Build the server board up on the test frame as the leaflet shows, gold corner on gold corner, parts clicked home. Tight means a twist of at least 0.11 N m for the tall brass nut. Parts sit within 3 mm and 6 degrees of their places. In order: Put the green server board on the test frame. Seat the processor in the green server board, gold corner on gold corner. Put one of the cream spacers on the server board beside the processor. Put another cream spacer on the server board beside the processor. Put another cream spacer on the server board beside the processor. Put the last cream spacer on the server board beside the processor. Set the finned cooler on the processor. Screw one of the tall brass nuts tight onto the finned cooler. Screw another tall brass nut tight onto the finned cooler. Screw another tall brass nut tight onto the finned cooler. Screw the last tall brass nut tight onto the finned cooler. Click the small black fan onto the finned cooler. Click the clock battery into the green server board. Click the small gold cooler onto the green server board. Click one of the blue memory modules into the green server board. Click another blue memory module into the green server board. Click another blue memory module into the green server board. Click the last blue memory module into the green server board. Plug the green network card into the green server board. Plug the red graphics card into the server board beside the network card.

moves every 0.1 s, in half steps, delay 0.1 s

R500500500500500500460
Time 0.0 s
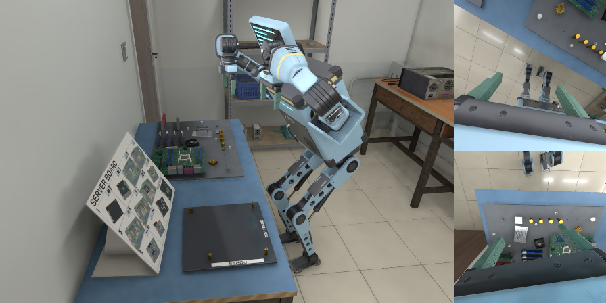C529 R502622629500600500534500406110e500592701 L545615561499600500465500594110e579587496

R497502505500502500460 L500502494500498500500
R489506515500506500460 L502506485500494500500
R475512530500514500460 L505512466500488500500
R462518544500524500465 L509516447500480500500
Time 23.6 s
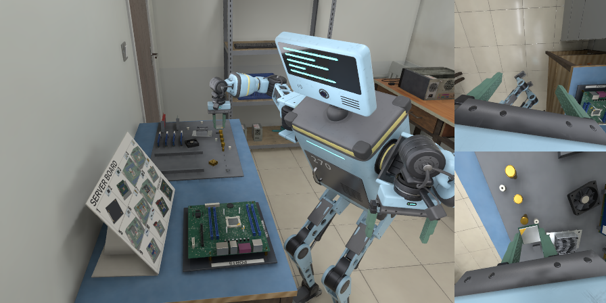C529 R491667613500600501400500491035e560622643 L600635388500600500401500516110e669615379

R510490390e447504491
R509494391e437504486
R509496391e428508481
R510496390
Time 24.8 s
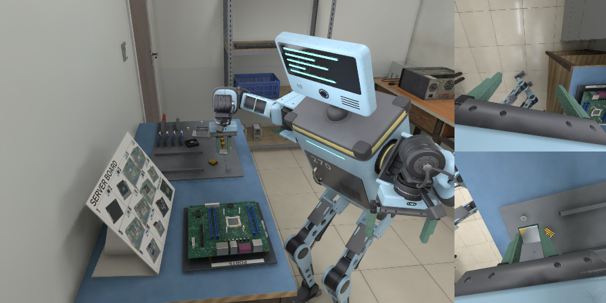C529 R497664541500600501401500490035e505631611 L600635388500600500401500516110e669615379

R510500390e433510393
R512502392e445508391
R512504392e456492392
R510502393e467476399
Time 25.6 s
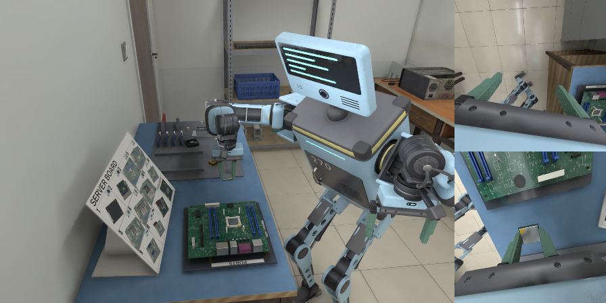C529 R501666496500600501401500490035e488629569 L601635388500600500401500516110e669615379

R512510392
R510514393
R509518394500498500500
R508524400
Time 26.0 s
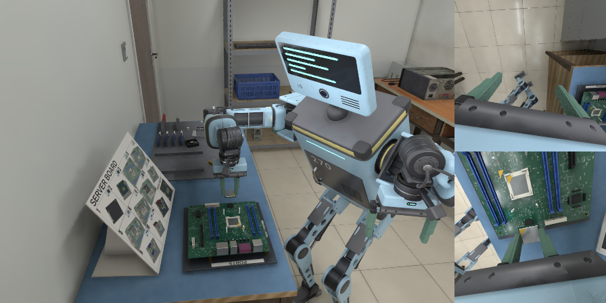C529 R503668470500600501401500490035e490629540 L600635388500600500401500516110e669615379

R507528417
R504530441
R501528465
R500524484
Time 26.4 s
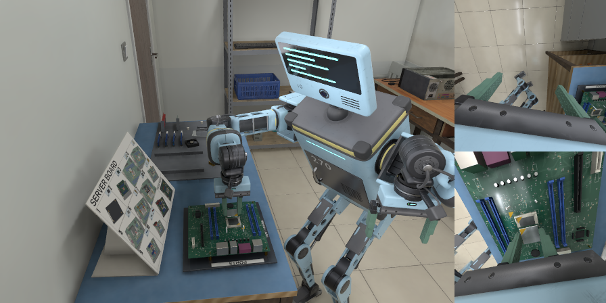C529 R505674453500600502401500489035e494631527 L600635388500600500401500516110e669615379

R499514496
hold
R500500500
hold
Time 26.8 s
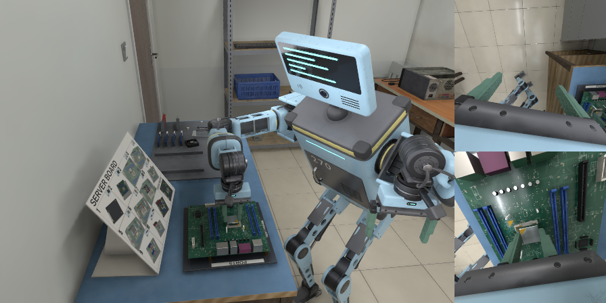C529 R504676452500600501401500489035e495632527 L600635388500600500401500516110e669615379

hold
R503502500497500500500
R507504502
R504506502
R502506499
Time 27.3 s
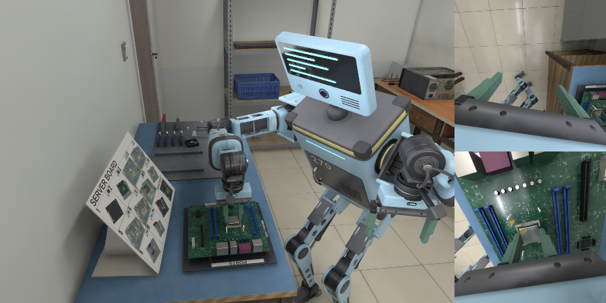C529 R505677452500600500401500489035e494633527 L600635388500600500401500516110e669615379

R500506500
R500504500
hold
hold
R500502500500500500513
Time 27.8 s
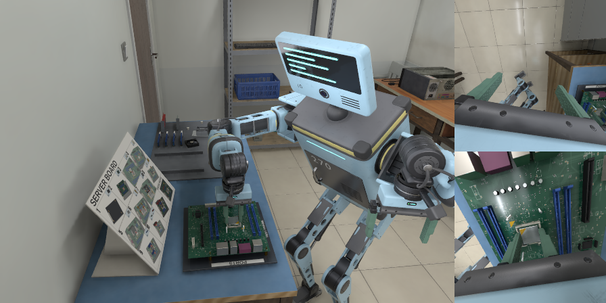C529 R505678452500600500401500489035e494633527 L600635388500600500401500516110e669615379

hold
hold
hold
R500492500
R500482500
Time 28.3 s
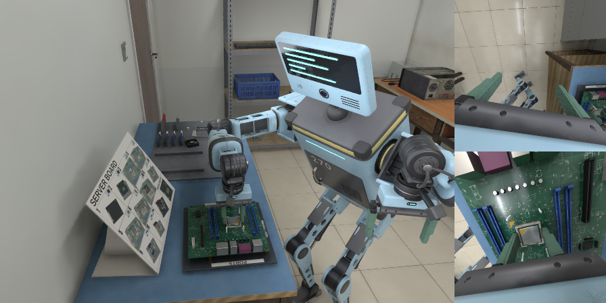C529 R505678452500600500401500489048e494633527 L600635388500600500401500516110e669615379

R500460503
R498436510
R493422525500504500500e493454519
R485422547500508500500e487436543
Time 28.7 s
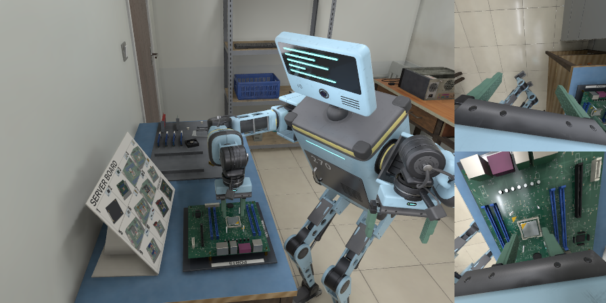C529 R505668454500600500401500489048e494626529 L600635388500600500401500516110e669615379

R480442571500514500500e480452571
R475468593500518500500e477480586
R475490605502522499500
R476496606500526500500
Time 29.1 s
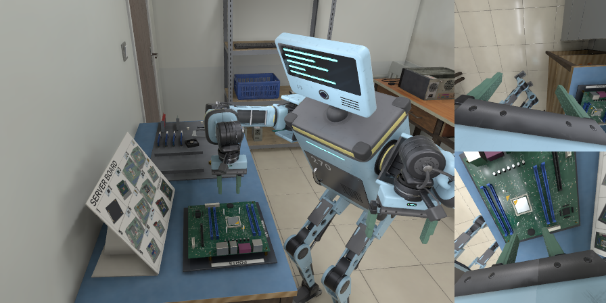C529 R501657471499600499400499501048e489620548 L600634388500600500401500516110e669615379

R480502608502528499500
R483500608502530499500
R484500609502532499500
R487500610502534499500
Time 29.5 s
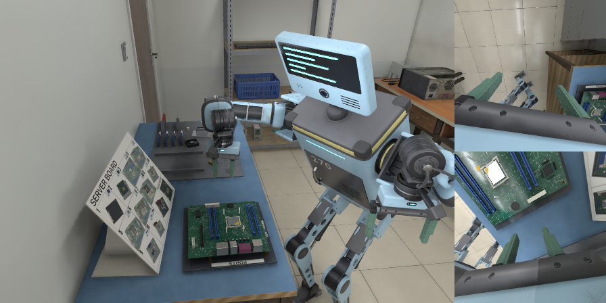C529 R497657494500600499403500523048e489622571 L600635388500600500401500516110e669615379

R488500608502534499500e523500608
R491500609502536499500
R494500609500536500500
R495500610500536500500
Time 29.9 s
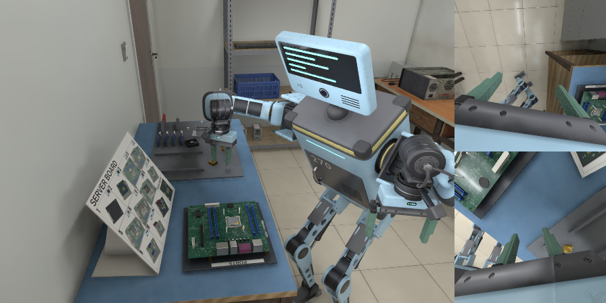C529 R495657518500600499412500547048e496623596 L600635388500600500401500516110e669615379

R500500609503534500500
R503500609503534500500
R504500608502534499500
R507500608502534499500
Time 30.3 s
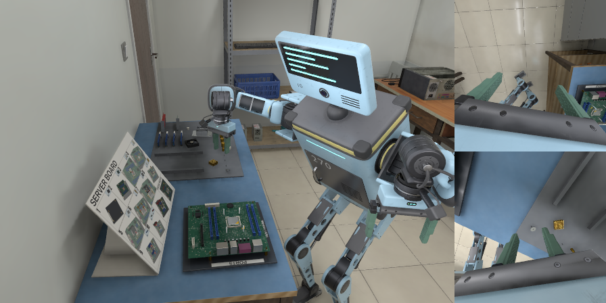C529 R495657542499600500428500569048e510626617 L600635388500600500401500516110e669615379

R510500611500532500500
R513500609500530500500
R514500607502530499500e595518563
R517500607502528499500e601516555
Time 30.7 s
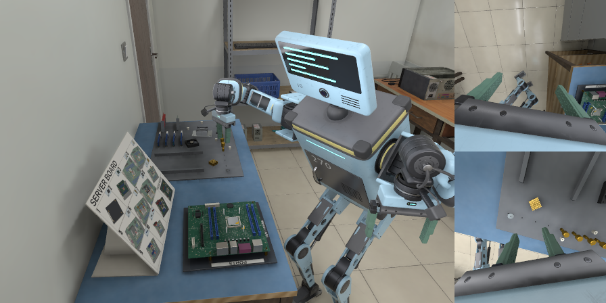C529 R498657566500600499447500585048e531629634 L600635388500600500401500516110e669615379

R517508605500524500500e610498547
R519520600500520500500e621476541
R518542585502514499500e612460527
R514570562503510500500e588468516
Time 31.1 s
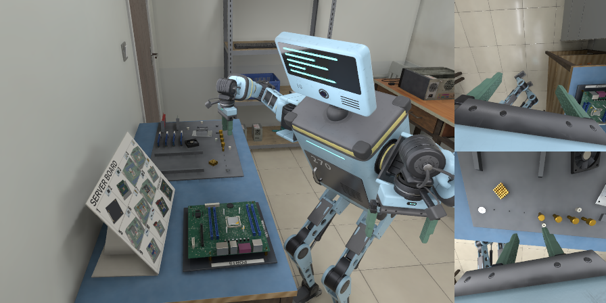C529 R502661589500600499462501592048e556625642 L600635388500600500401500516110e669615379

R509582535e555488508
R503574516e524502503
R501558504
R500538500
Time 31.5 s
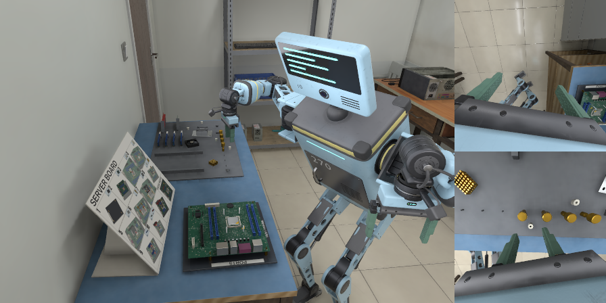C529 R504677595500600500465500594048e563624643 L600635388500600500401500516110e669615379

R502522499
R500510500
R500502500
hold
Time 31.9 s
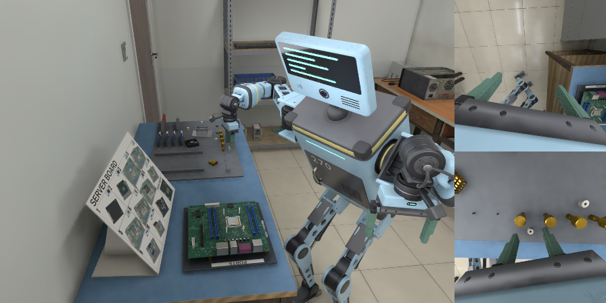C529 R504681595500600500465500594048e563623643 L600635388500600500401500516110e669615379

hold
R498508501500502500491
R497518500
R499522498
R500520500
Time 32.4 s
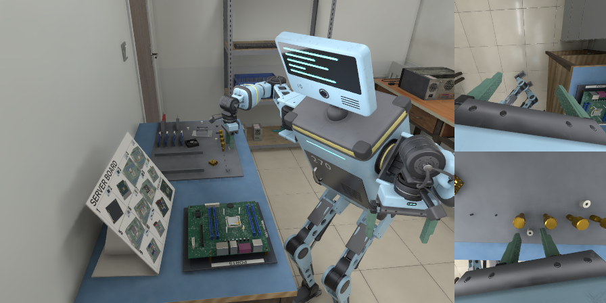C529 R503684595500600500465500594039e563623643 L600635388500600500401500516110e669615379

R500514500
R500504500499500498500
hold
hold
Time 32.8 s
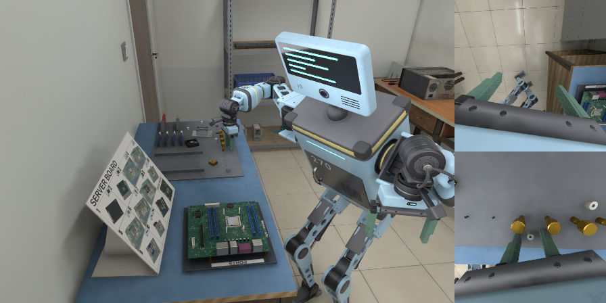C529 R503686595501600500466501594039e562623643 L600635388500600500401500516110e669615379

R500500500500500500461
hold
hold
hold
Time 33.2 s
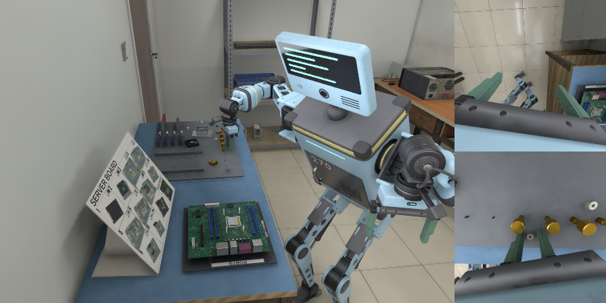C529 R503686595501600500466501594015e562623643 L600635388500600500401500516110e669615379

hold
hold
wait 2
R500488500
R500474500e504508502
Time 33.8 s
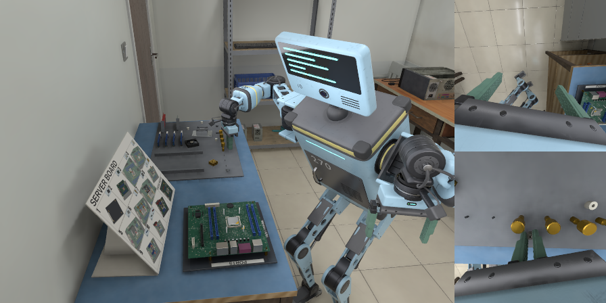C529 R503686595501600500466501594011e562623643 L600635388500600500401500516110e669615379

R499450498
R498428494
R495412483500500500500
R491410465e455500494
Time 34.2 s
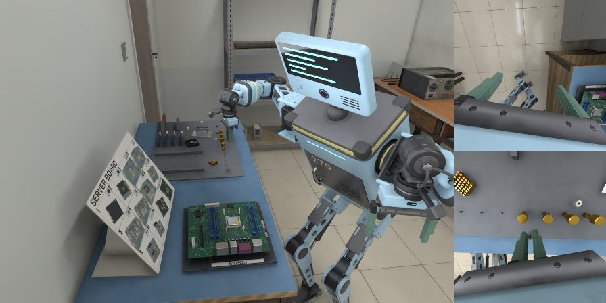C529 R503670594500600500466500594011e561623643 L601635388500600500401500516110e669615379

R484426439500498500500e427492487
R480452416500496500500e407482475
R478476402499496498500e392492464
R479494397499496498500e384516455
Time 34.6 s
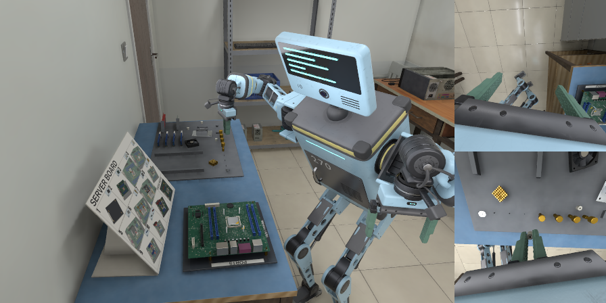C529 R500659580500600500464500593011e548621640 L600635388500600500401500516110e669615379

R479500394500496500500
R483502393500494500500
R486502393500494500500
R486500393500494500500
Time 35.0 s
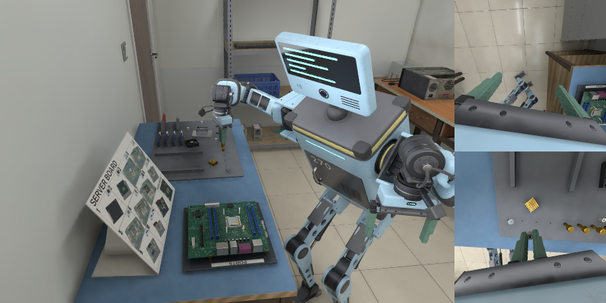C529 R495659554500600500460500592011e516628624 L600635388500600500401500516110e669615379

R487500394500494500500
R490500394498494501500e423520403
R494500393498494501500e436502402
R496500395498492501500e448484407
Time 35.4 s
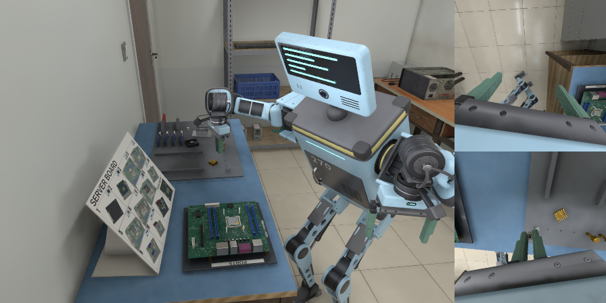C529 R492659531500600500456500590011e498632602 L600635388500600500401500516110e669615379

R497500394500492500500e457470408
R497500394500494500500e464464404
R500500394498494501500e472470407
R503500394498492501500e479468406
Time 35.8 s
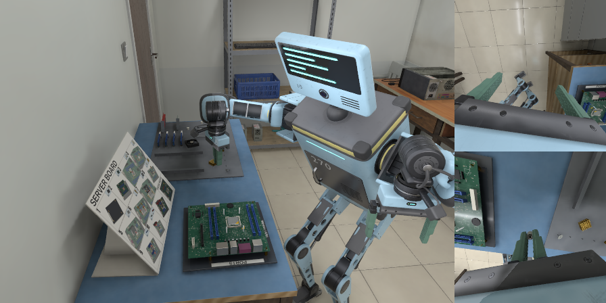C529 R492659507500600500451500587011e490625581 L600635388500600500401500516110e669615379

R504500395498494501500e485476401
R506500394498494501500e491488399
R509500394497494500500e498490398
R511500394499494498500
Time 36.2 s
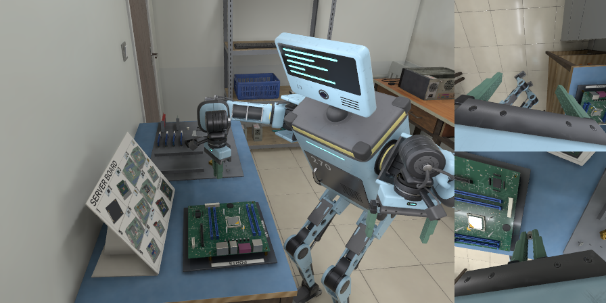C529 R493658484500600500447500585011e488621558 L600635388500600500401500516110e669615379

R514502395500494500500
R514502395498494501500
R516500393498494501500
R518504396
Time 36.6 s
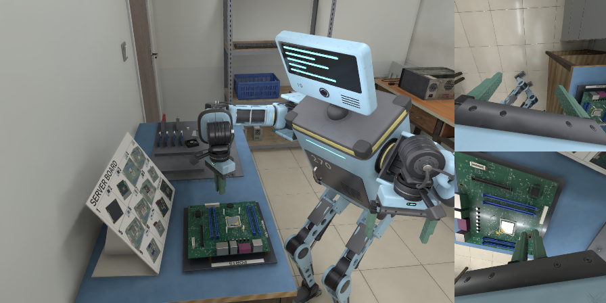C529 R496658461500600501443500582011e492620535 L600635388500600500401500516110e669615379

R519516401498496501500
R517530410
R513544438
R508548467499498498500
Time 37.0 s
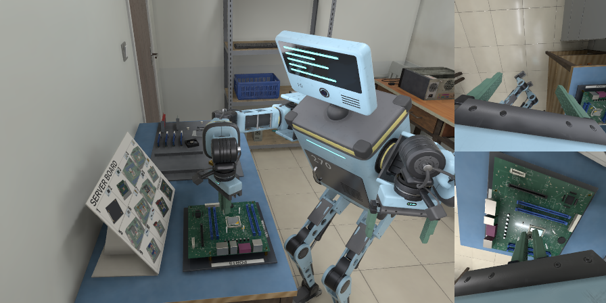C529 R500664442500600501442499581011e500621518 L601635388500600500401500516110e669615379

R501542486
R500528494
R500514500
hold
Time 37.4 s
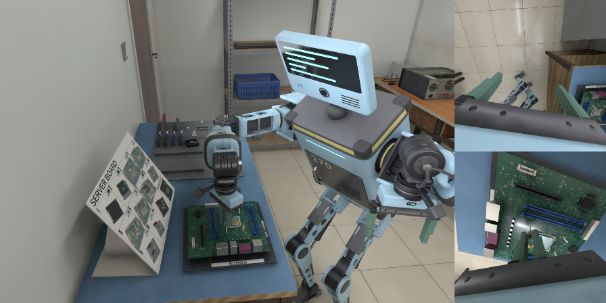C529 R500671440500600500441500581011e500625516 L600635388500600500401500516110e669615379

hold
R500500500
R500502500
R502504499
R502506499
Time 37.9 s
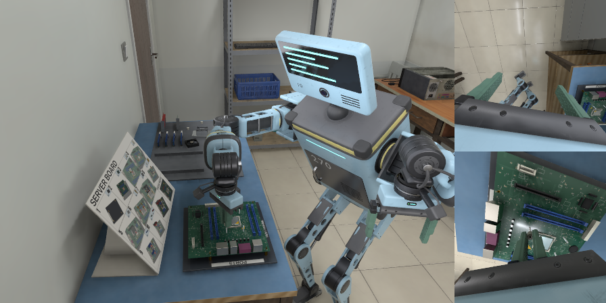C529 R500671440500600500441500581011e500625516 L600635388500600500401500516110e669615379

R502506499
R502508499
R501510502
R501512502
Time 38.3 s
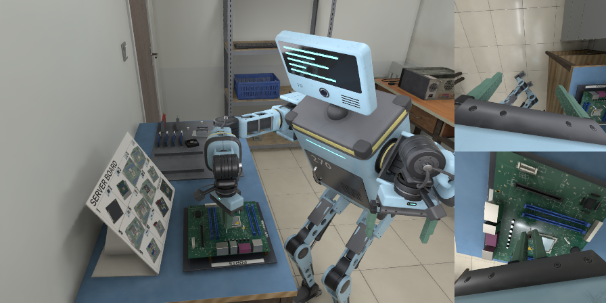C529 R500673440500600500441500581011e500626516 L600635388500600500401500516110e669615379

R500510500
R500510500
R500510500
R500510500
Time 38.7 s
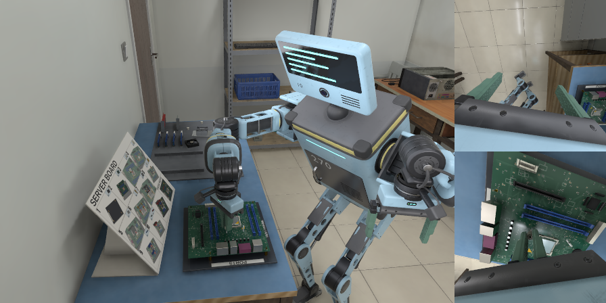C529 R500675440500600500441500581011e500627516 L600635388500600500401500516110e669615379

R500510500
R500510500
R500510500
R500510500
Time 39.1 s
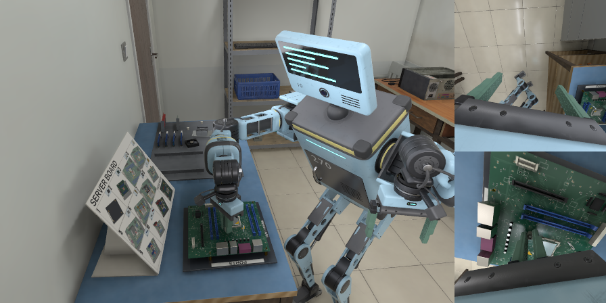C529 R500677440500600500441500581011e500629517 L600635388500600500401500516110e669615379

R500510500
R500510500
hold
hold
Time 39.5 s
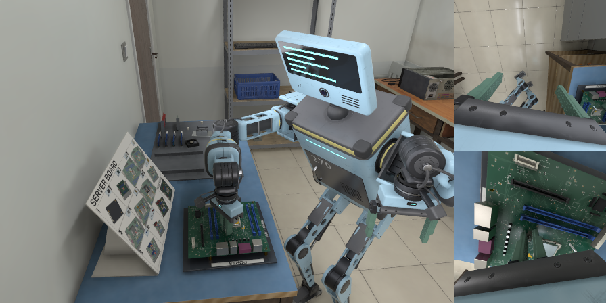C529 R500679440500600500441500581011e500629517 L600635388500600500401500516110e669615379

R500500500
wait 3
R500500500500500500510
hold
hold
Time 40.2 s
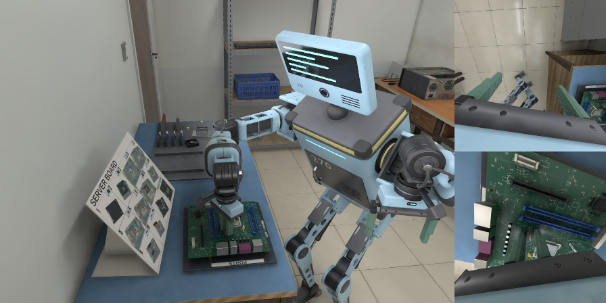C529 R500679440500600500441500581021e500629517 L600635388500600500401500516110e669615379

hold
R500496500
R500486500
R500468500
R498440501
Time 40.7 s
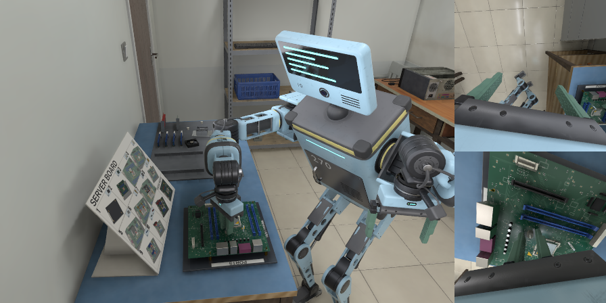C529 R500675440501600500441500581021e500627517 L600635388500600500401500516110e669615379

R498416510
R498402523500502500500
R496404541
R493424568500504500500e476450564
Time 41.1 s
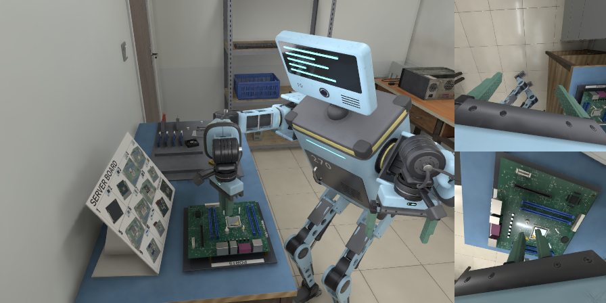C529 R500655445500600500442500581021e499618520 L601635388500600500401500516110e669615379

R493452589500506500500e467458587
R490480604500506500500
R490500610502508499500
R490506613502510499500
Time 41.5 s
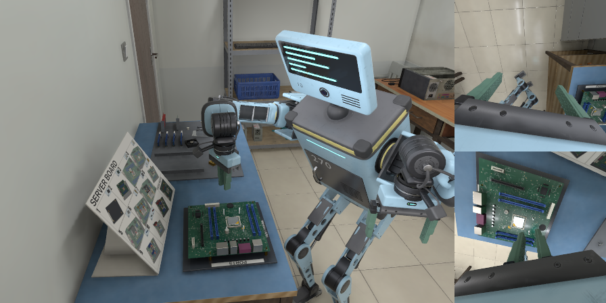C529 R498649467500600499446501584021e492613541 L600635388500600500401500516110e669615379

R490506613502510499500
R491508614502510499500
R491508614502510499500
R490508613502510499500
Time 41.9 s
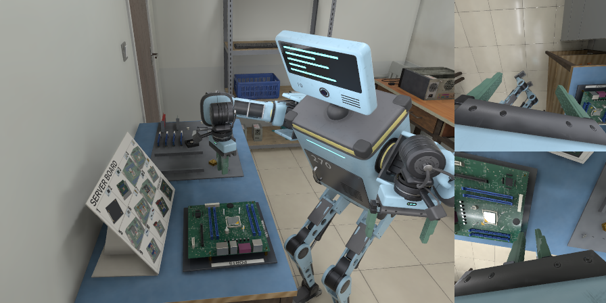C529 R496650491500600499452500588021e489616565 L600635388500600500401500516110e669615379

R491508611502510499500e514510613
R491508611502512499500
R490506613502512499500
R490506613502512499500
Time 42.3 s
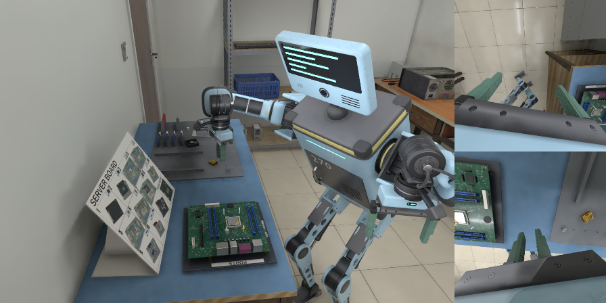C529 R494652516500600499460501592021e493619589 L600635388500600500401500516110e669615379

R491506611502512499500
R490506610500512500500
R490506610500512500500
R491504611502512499500
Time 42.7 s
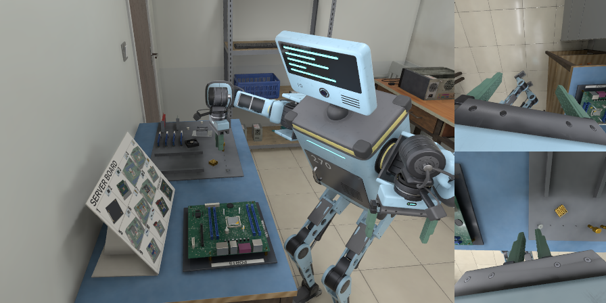C529 R492653540500600499469501595021e506624612 L600635388500600500401500516110e669615379

R490504610502512499500
R490506610502510499500
R490506613501510502500
R490506610501512502500
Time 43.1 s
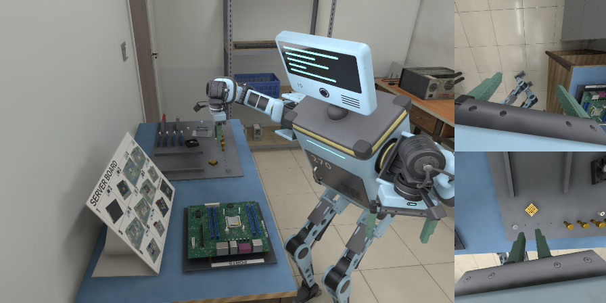C529 R491654561501600499476501597021e518627625 L600635388500600500401500516110e669615379

R491506611500512500500
R490506610500510500500
R490506613500508500500e581486535
R491506611502508499500e583464531
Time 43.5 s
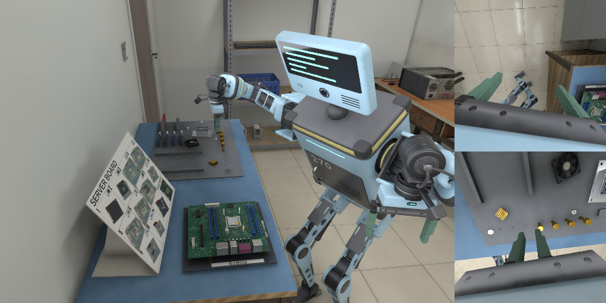C529 R489656589501600498484502599021e541628638 L600635388500600500401500516110e669615379

R491510609503508500500e579456524
R490524607501508502500e571452515
R491542596e556468509
R494568575501504502500
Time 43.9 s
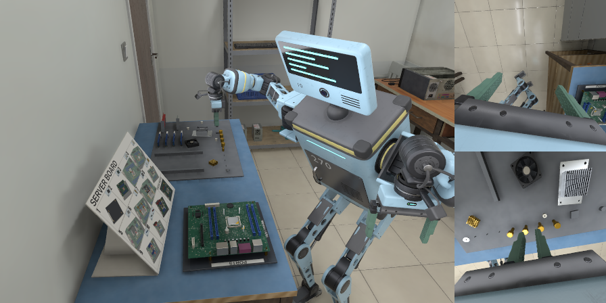C529 R487661612501600499489501599021e556619642 L601635388500600500401500516110e669615379

R495586546
R498582523
R500568506e501510502
R500546500
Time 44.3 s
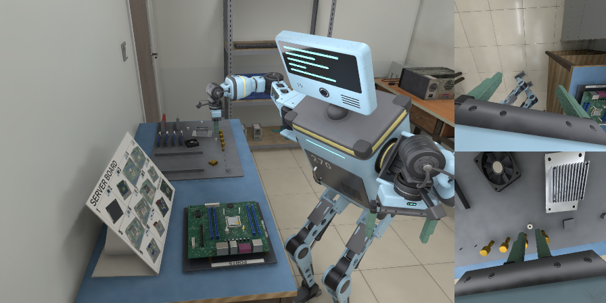C529 R487678619500600500491500600021e559620643 L600635388500600500401500516110e669615379

R500528500
R502512499
hold
hold
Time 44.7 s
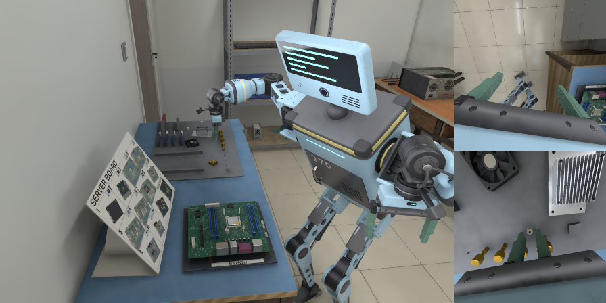C529 R487682618500600500491500600021e559620643 L600635388500600500401500516110e669614379

hold
R497508500500500500518
R496514498
R497520500
R498520501
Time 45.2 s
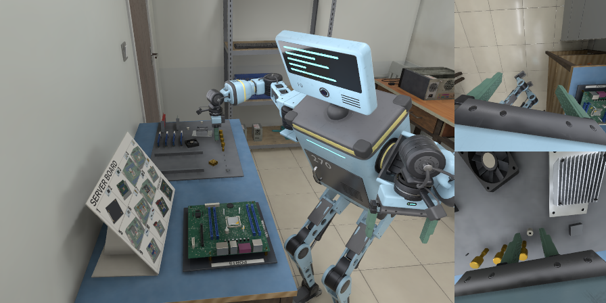C529 R486684618500600500491500600039e558620643 L600635388500600500401500516110e669615379

R500512500
hold
hold
hold
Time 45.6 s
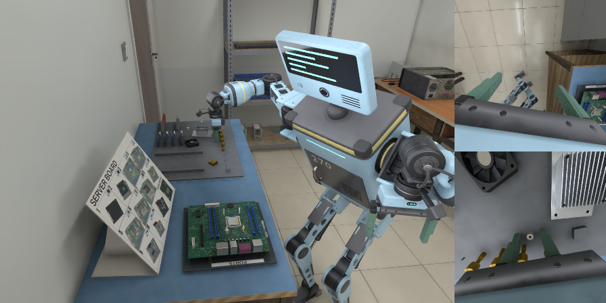C529 R486686618500600500491500600039e558620643 L600635388500600500401500516110e669614379

R500500500500500500461
hold
hold
hold
hold
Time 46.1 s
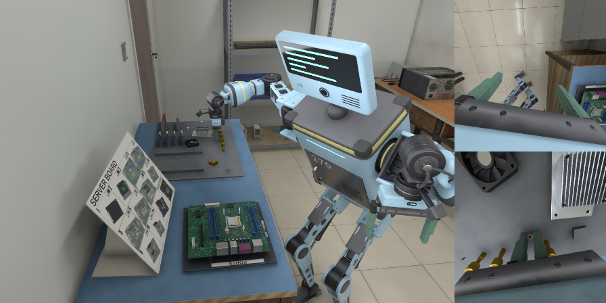C529 R486686618500600500491500600011e558620643 L600635388500600500401500516110e669614379

hold
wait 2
R500488500
R500472500
R499450498e503500500
